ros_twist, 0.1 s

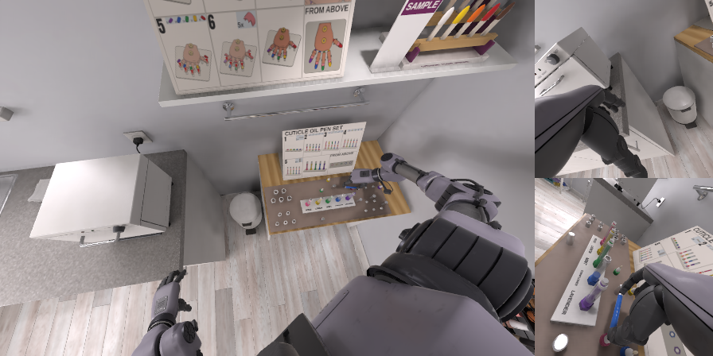R 191 -594 78, 2 1 -100, 77 64 2, 39, tips 14 8 124, 24 80 126, 5 45 63, -12 42 56, -28 40 51. L 300 260 229, 0 0 -100, -97 26 0, 96, tips 15 12 123, 26 -105 124, 5 -106 125, -16 -106 122, -40 -102 103. Base. Camera 206 -37 960, 31 -25 -92, -63 -78 0

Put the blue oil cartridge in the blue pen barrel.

right_twist: {linear: {x: 0.055, y: 0.050, z: 0.002}, angular: {x: 0.06, y: -0.05, z: 0.05}}
right_gripper: {position: 0.024}
right_thumb: {thumb_x: 0.000, thumb_y: 0.000, thumb_z: 0.000}
right_index: {index_x: 0.000, index_y: 0.000, index_z: 0.000}
right_middle: {middle_x: 0.000, middle_y: 0.000, middle_z: 0.000}
right_ring: {ring_x: 0.000, ring_y: 0.000, ring_z: 0.000}
right_little: {little_x: 0.000, little_y: 0.000, little_z: 0.000}
left_twist: {linear: {x: 0.000, y: 0.000, z: 0.000}, angular: {x: 0.00, y: 0.00, z: 0.00}}
left_gripper: {position: 0.096}
left_thumb: {thumb_x: 0.000, thumb_y: 0.000, thumb_z: 0.000}
left_index: {index_x: 0.000, index_y: 0.000, index_z: 0.000}
left_middle: {middle_x: 0.000, middle_y: 0.000, middle_z: 0.000}
left_ring: {ring_x: 0.000, ring_y: 0.000, ring_z: 0.000}
left_little: {little_x: 0.000, little_y: 0.000, little_z: 0.000}
cmd_vel: {linear: {x: 0.000, y: 0.000}, angular: {z: 0.00}}
